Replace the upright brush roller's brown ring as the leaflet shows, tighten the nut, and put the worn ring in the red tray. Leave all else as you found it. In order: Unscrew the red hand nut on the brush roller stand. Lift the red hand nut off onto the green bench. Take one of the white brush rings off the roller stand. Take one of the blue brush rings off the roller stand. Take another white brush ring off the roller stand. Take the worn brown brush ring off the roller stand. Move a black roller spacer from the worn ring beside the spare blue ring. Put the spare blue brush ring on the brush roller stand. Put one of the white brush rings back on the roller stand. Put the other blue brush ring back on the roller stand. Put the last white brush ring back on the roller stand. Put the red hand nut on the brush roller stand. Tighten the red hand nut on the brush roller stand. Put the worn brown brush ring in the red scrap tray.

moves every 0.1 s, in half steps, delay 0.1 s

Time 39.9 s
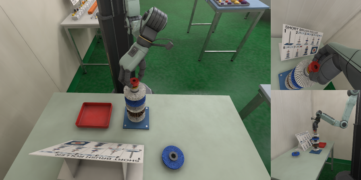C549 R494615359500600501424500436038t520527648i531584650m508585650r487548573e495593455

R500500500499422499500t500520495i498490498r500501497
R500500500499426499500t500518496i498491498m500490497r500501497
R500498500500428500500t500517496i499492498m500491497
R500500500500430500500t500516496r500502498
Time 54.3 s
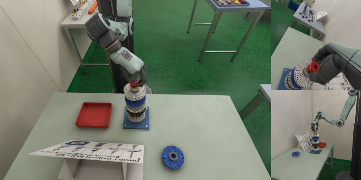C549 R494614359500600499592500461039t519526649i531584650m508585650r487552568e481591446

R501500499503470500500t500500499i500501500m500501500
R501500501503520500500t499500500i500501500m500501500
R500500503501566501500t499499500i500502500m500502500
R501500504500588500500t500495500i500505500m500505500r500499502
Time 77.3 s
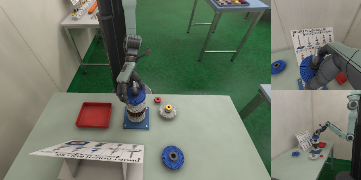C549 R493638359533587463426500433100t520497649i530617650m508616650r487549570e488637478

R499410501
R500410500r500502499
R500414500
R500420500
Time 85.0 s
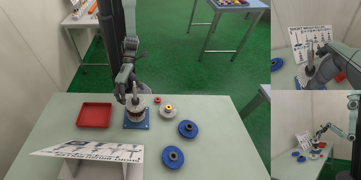C549 R491647362533587463426500433115t520487648i531625649m508626650r487548579e488637484

R513542485
R512532486t500501501i500496501m500498500
R507518493t500505501i500493501m500494500
R503508497t500508501i500494500m500491500
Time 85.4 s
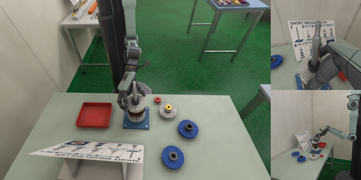C549 R493657360533587463426500433115t520487648i531624649m508626650r487548579e488637485

Rt500510501i500496500m500490500
R500500500t499501501i500501500m500495500
Rt499505502i500496501
Rt500520504i499487502m500489500r500500497
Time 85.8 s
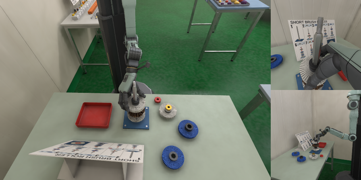C549 R493658359533587463426500433108t520491648i531619650m508618650r487548579e488637485

Rt501536503i499480502m499482500r500500496
Rt501539502i499479501m499480499
Rt501540502i499478501m499478499r500500497
Rr500500497
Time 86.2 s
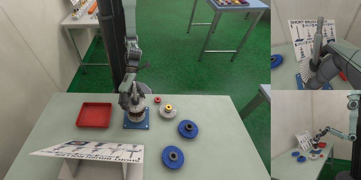C549 R493658359533587463426500433101t520496650i531616650m508616650r487549575e488637485

R500496500r500500497
R499480501r500501497
R499458501r500501497
R500432500
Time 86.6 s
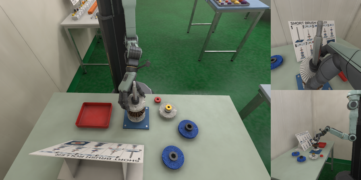C549 R493655359533587463426500433101t520495650i531616650m508616650r487549571e488637485

R500414500r500501497
R500406500
R500404500500500500500
R500404500r499501499
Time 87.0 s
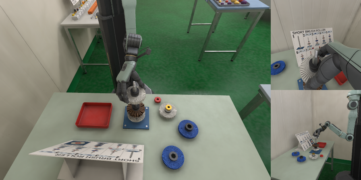C549 R493636359533587463425500433101t520495650i531616650m508616650r487550568e488637476

R499404501
R500406500
R500414500
R500432500
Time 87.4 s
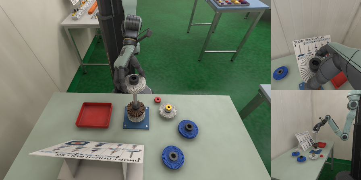C549 R493615359533586462425499434101t519495650i531616650m508616650r486551567e490635461

R500454500
R500476500
hold
hold
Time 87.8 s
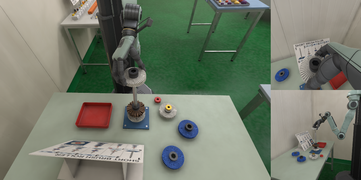C549 R493607359533587463425500433101t519495650i531616650m508616650r486551567e491632450

hold
R524500490
R551502484500498500500
R578508480
R598514480500496500500
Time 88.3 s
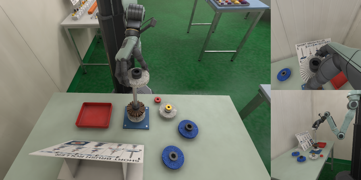C549 R499607358533587463426500433101t519495650i531616650m508616650r486551567e493632448

R603526486
R599538493499496499500
R593550504
R588560512499496499500
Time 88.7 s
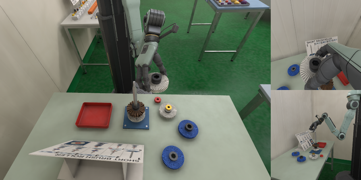C549 R521613354534587464427500431101t519495650i531616650m508616650r486551567e500631450

R580570519501496499500
R575574525501496499500t502539502i498478501m500478499
R573576526499496499500
R570576526499496499500
